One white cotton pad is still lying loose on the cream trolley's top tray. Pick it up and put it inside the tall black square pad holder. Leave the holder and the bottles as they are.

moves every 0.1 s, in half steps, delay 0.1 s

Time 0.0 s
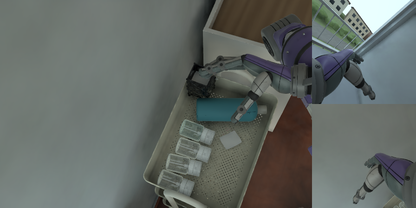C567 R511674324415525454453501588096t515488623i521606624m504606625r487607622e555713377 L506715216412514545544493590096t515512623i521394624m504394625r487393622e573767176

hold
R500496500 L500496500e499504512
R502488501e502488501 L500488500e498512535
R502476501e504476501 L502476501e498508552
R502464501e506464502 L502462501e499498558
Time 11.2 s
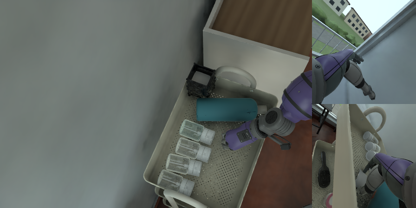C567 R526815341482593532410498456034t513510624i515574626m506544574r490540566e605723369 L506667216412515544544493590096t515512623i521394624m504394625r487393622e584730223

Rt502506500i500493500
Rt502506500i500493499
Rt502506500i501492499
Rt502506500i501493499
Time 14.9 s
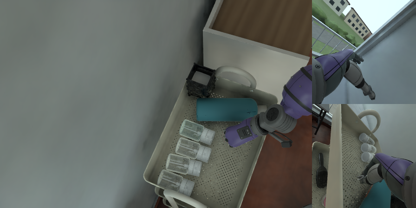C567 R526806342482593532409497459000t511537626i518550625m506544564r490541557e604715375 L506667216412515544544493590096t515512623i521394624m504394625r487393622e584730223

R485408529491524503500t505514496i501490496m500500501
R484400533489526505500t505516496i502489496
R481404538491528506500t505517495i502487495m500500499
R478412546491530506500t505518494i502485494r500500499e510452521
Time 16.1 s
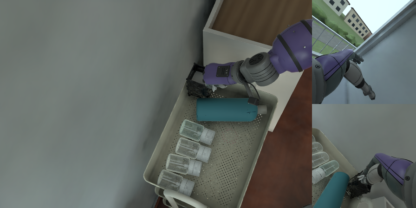C567 R508772378488598517404484525000t509538625i517550625m506545563r489543556e604700383 L506667216412515544544493590096t515512623i521394624m504394625r487393622e584730223

R474492555492524504500i502491497r500499502
R481494538495516504500
R490496522
R497498508499504502500
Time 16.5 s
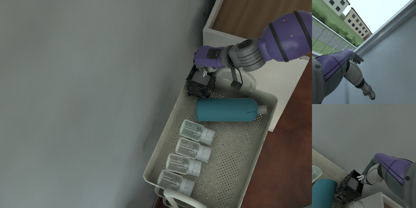C567 R504771387488598513410483539000t509538625i518550625m506545565r490542558e601700383 L506667216412515544544493590096t515512623i521394624m504394625r487393622e584730223

hold
hold
R496516499
R491534499
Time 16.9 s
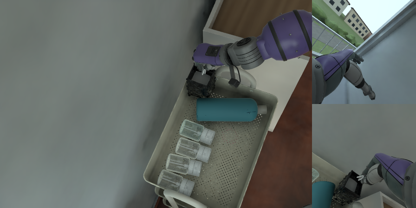C567 R503771388487598513410483541000t510538625i518550625m506545565r490542558e601700383 L506667216412515544544493590096t515512623i521394624m504394625r487393622e584730223

R490542498
R494540498
R497534498
R500530500
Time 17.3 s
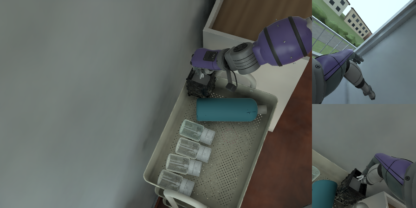C567 R502778388487598513410483541000t510538625i518550625m506545565r490542558e598704381 L506667216412515544544493590096t515512623i521394624m504394625r487393622e584730223

R500528500
R500526500
R500516500t506507498i500496498m500499503r500499502
Rt505500499i498505500m500500506r500499505
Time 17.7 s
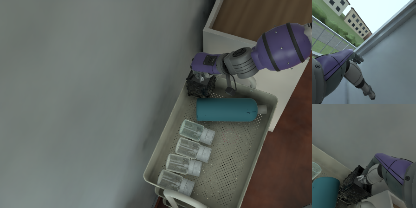C567 R501784388487598513410483541000t510538625i518550625m506545565r490542558e597709379 L506667216412515544544493590096t515512623i521394624m504394625r487393622e584730223

Rt505495499i497514501m500500506r500499506
Rt505495499i497514500m500500506r500499506
Rt504495499i498512499m500499504
Rt501497500i499504499m500500502
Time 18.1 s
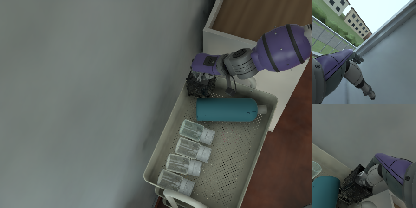C567 R501785388487598513410483541004t515533624i515560626m506544572r490540565e597709379 L506667216412515544544493590096t515512623i521394624m504394625r487393622e584730223

Ri500500501m500500501
Rt500498500i500501500
R500496500i500501500
R500494500t500498500
